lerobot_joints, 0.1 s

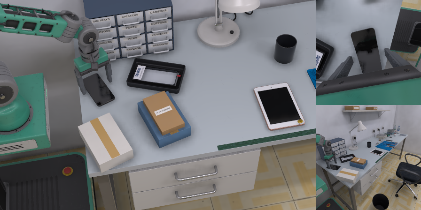R joints -19 -23 41 113 0 49 88, 368 105 36, 0 -1 -100, -93 -36 0, 97. Torso joints 434. Camera 435 -1204 1474, 7 63 -78, 98 -18 -5
{"j1.pos": -19.1, "j2.pos": -23.1, "j3.pos": 41.4, "j4.pos": 112.9, "j5.pos": 0.4, "j6.pos": 48.9, "j7.pos": 87.8, "grip.pos": 88, "t1.pos": 434.2}

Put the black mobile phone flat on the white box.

{"j1.pos": -19.1, "j2.pos": -21.9, "j3.pos": 42.5, "j4.pos": 112.7, "j5.pos": 0.4, "j6.pos": 46.6, "j7.pos": 87.9, "grip.pos": 88, "t1.pos": 434.2}
